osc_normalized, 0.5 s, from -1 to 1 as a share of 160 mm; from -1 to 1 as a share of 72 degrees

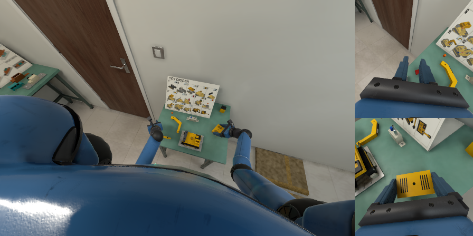R 564 -193 52, 34 61 -71, 88 -48 0, 87. L 442 297 138, 63 44 -64, 57 -82 0, 30. Base. Camera 94 17 933, 48 13 -87, 27 -96 0

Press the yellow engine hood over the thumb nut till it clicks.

[-0.247, 0.683, 0.269, -0.001, -0.004, 0.185, -0.63, 0.001, 0.004, -0.002, 0.000, 0.000, 0.000, 0.35, 0.000, 0.000, 0.000]
